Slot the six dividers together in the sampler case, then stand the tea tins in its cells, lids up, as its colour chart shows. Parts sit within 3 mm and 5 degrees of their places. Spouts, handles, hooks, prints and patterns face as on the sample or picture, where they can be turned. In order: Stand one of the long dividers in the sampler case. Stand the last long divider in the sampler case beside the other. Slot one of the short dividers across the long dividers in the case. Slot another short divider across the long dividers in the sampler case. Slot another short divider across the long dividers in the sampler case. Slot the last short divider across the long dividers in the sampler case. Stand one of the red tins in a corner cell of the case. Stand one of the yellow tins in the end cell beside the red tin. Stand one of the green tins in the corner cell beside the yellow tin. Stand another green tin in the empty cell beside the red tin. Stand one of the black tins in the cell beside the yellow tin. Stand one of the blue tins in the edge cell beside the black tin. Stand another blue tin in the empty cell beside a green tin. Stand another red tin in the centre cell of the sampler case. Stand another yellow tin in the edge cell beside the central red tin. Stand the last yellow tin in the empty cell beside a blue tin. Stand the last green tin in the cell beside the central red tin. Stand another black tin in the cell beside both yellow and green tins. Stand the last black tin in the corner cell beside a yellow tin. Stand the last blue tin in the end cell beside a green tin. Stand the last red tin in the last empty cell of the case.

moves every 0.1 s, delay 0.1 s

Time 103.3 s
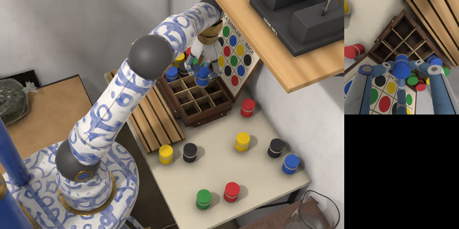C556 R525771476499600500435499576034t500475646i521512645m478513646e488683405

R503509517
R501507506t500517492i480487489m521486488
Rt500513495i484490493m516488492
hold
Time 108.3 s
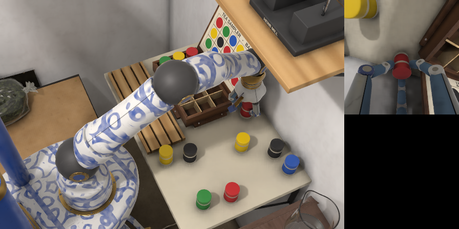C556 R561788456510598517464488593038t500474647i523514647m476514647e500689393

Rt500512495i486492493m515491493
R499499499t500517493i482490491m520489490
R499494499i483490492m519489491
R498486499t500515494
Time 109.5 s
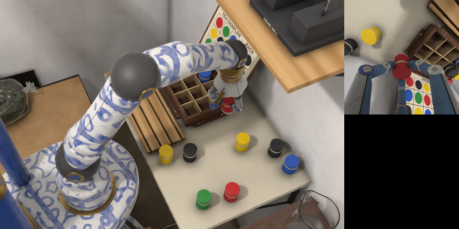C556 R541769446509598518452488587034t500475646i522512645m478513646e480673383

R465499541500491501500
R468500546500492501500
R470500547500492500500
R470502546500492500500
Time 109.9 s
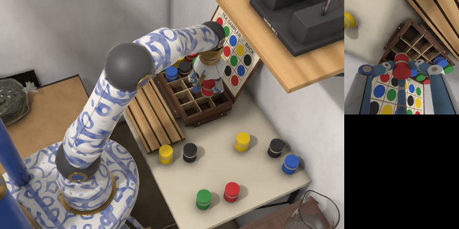C556 R527768463506598519442488581034t500475646i522512645m478513646e477672388

R473507541500493500500
R478513534501495500500
R486515521501497500500
R493514508
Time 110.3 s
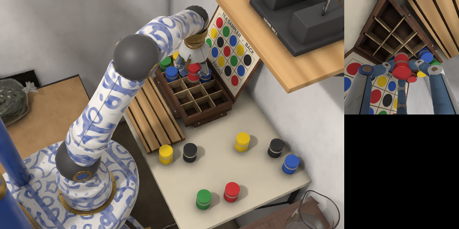C556 R517772480504598519435488575034t500475646i522512645m478513646e480675397

R497509501
hold
hold
hold
hold
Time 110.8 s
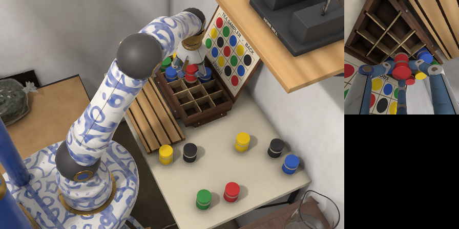C556 R516775481504598519435488575034t500475646i522512645m478513646e481677399

R500504499498500500500
R501511499497499500500
R501520500497499500500
R500524499
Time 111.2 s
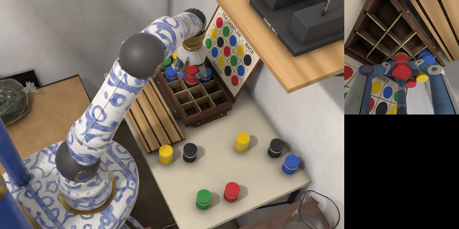C556 R516778481504599517434490575034t500475646i522512645m478513646e483678401

R499521499
R498514499t500516494i481488491m519488491
R498508499t500505498i493496497m507496497
R499505499500500500500t500499500i501500500m499500500
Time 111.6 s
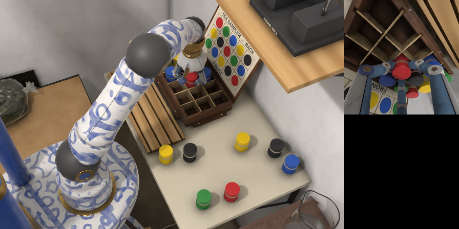C556 R516786481504599516434491575035t500475646i522512646m478513646e486681404

Rt500499500i501501500m499501500
Rt500499500i501501500m499501500
Rt500498500i501501500m499501500
Rt500496500i503502500m497501500
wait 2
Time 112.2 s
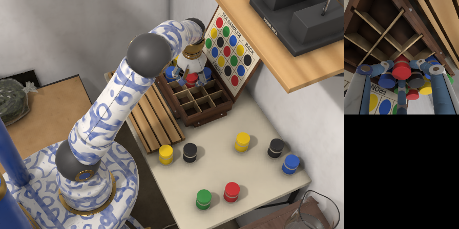C556 R516786481504599516434491575042t500471646i525514646m475515646e486681404

R499493498t500498500i502501500e508506501
R500485497m499501500
R504478492
R508476485
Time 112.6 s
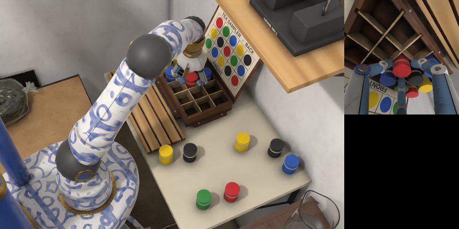C556 R517784481504599516434491575047t500468646i527516646m473516646e486680403

R516482472499500499500
R523491460498501499500
R527497455498501499500
R527500455498500499500
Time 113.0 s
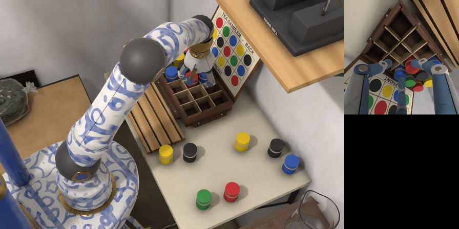C556 R523776470505599514434493575048t500468646i528516646m472516646e483677395

R526501455497500498500
R527501455497500498500
R527500454497500498500
R527500454497500498500
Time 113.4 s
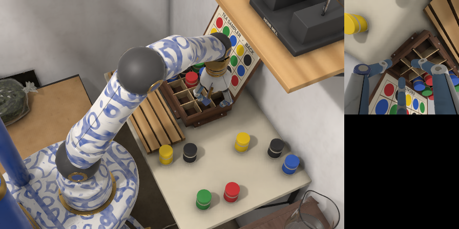C556 R536776452507599511434497575048t500468646i528516646m472516646e483675387

R526501454497500498500
R526501455498500498500
R524504459498501498500
R521506464
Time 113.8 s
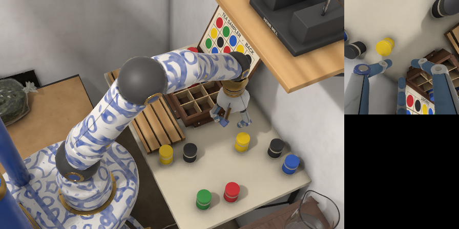C556 R548777433510599508434501575049t500468646i528516646m472516646e484675381

R513509477499500499500
R505510488
R500507496
hold
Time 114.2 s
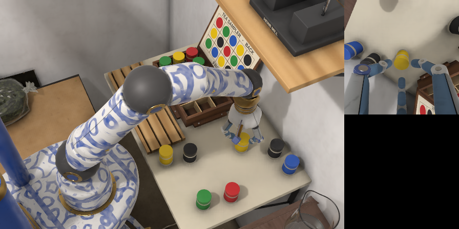C556 R554780423511599506434502575049t500468646i528516646m472516646e487677377

hold
hold
R500510500499500500500
R500519501t500502500i499499500m501499500
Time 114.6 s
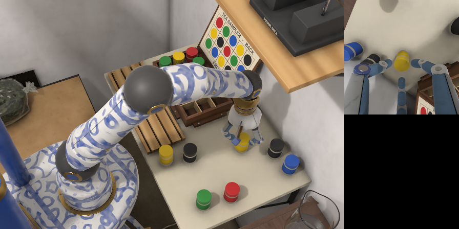C556 R554781423511599506435503576049t500468646i528516646m472516646e487677377

R500519501t500504500i497498500m503498500
R500511499t500504500
R499505499t500504500i497498500m503498500
Rt500504500i497498500m503498500
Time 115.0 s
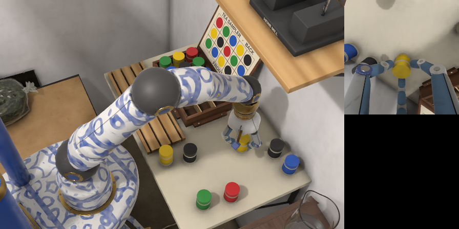C556 R555787423511599505435503576042t500472646i525515646m475515646e491679378

Rt500504500i497498500m503498500
Rt500499500i497498500m500499500
Rt500503499i496498499m504497499
R499499499t500512496i486492494m515492494
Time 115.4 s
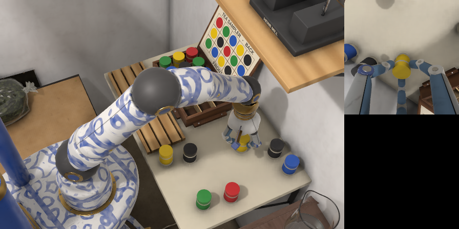C556 R555788424511599505435503576038t500473647i523513646m476514646e491679378

R499494499t500520492i478488489m524487488
R498486500t500515494i483490491m518490491
R495474503m517489491
R491465508i483490491
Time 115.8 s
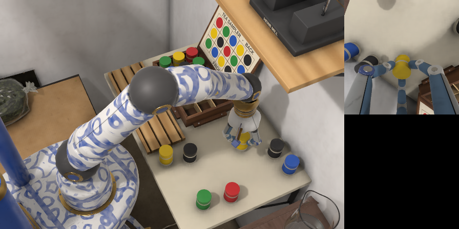C556 R555784424511599505435503576035t500476646i522512646m478514646e489678378

R481468519
R470479531t500516493i480489490m520487490
R463491538t500518492i478488488m522486488
R462497539t500520490i475486486m525485485
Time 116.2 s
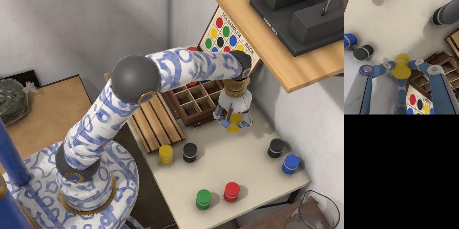C556 R545772434512599505435504576034t500476646i522512646m478513646e481673381

R461499539e501502517
R461499540e503503517
R461499540t500519491m524484486e504504519
R461499540e505505521
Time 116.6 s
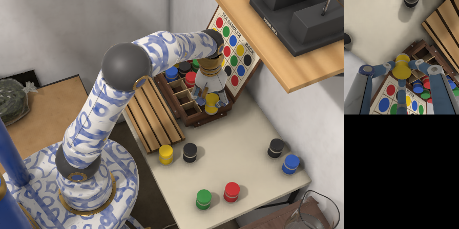C556 R529772450512599505435504576034t500476646i522512646m478514646e476671387

R461499540e506507522
R461499539e508508524
R464501537
R469502532
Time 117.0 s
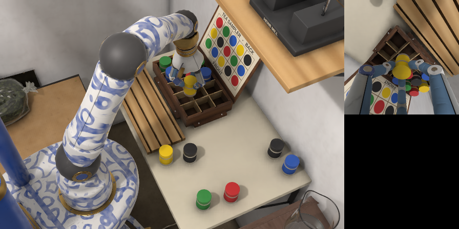C556 R513772467511599505435504576034t500476646i522512646m478513646e474672394

R478506522
R487507511
R494505504
hold
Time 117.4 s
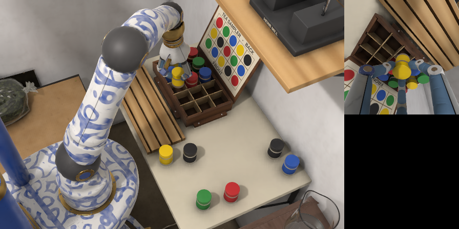C556 R505774475511599505435504576034t500476646i522512646m478513646e474673401

R499500499501500500500
hold
hold
R500505498500500501500
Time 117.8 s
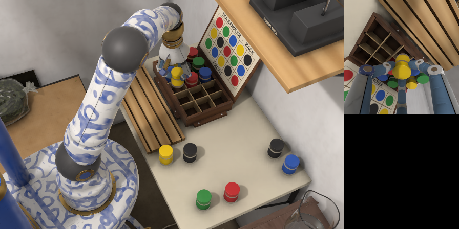C556 R504774476511599506435503576034t500476646i522512646m478513646e474673401

R501511498499501502500
R501520499
R499525499
R499522498
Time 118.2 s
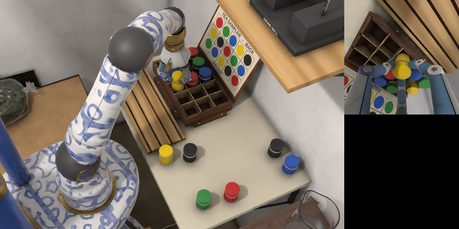C556 R505780476509599504435503576034t500476646i522512646m478513646e477675402

R499514498t500515493i481490490m519487490
R499508499t500505498i493496497m507496497
R499505499t500499500i501500500m500501500
Rt500499500i501501500m499501500
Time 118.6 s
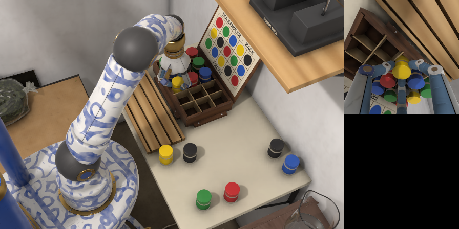C556 R505786475509599504435503576036t500475646i522513646m477514646e479677405

R499501499t500499500i501501500m499501500
Rt500498500i501501500m498501500
Rt500495500i504502500m496502500
Rt500494500i504502500
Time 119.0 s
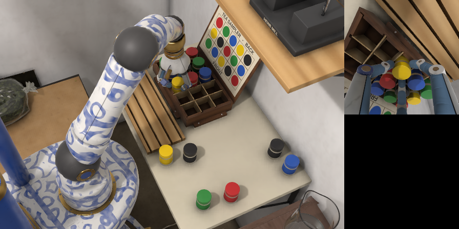C556 R505786475509599504435503576041t500473646i524514646m475515646e479677405

hold
R499499499m499500500
R499492499
R499484497
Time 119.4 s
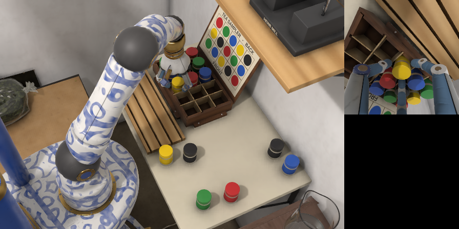C556 R505786475509599504435503576049t500467646i528516646m472517646e479677405

R498478487
R496477474500500501500
R494484459500500503500
R493493448500500504500
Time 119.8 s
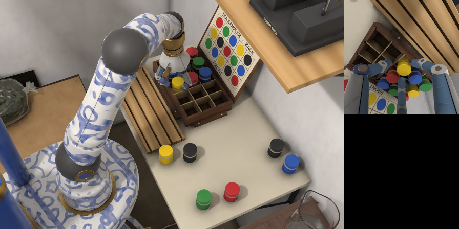C556 R504777468509600505435502576049t500467646i528516646m472516646e474673399

R492499443499500505500
R492500442499499505500
R492501442499499505500
R491501441499500505500
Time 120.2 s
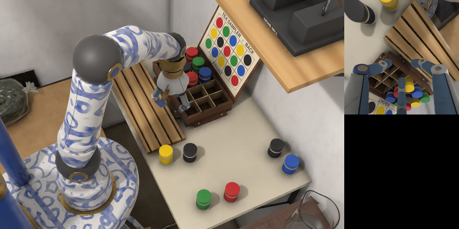C556 R502777446503600504435498576049t500467646i528516646m472516646e462666387

R491500441499500505500
R492500442499500505500
R492503446499500505500
R492507452499500504500
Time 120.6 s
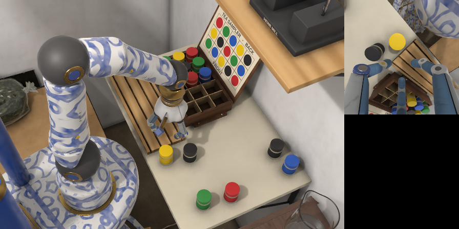C556 R499777422496600504435495576049t500467646i528516646m472516646e447664384

R494510467499500503500
R496511483
R498508493
hold
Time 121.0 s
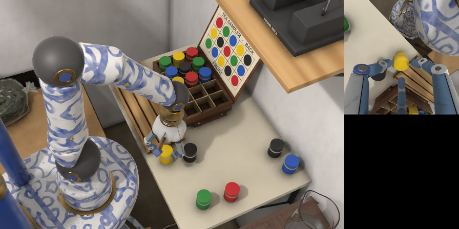C556 R498781411493600503435493576049t500467646i528516646m472516646e445664383

hold
hold
R498509499499499500500
R497518499t500502500i498499500m502499500
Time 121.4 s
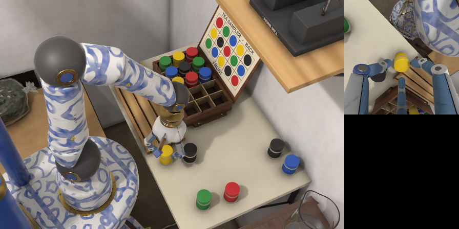C556 R498782411493600503435493576049t500467646i528516646m472516646e445664383

R497517498t500504500i496498500m503498500
R497510498m503498500
R498504499t500504500i496498500m503498500
R499501499t500504500i497498500m503498500
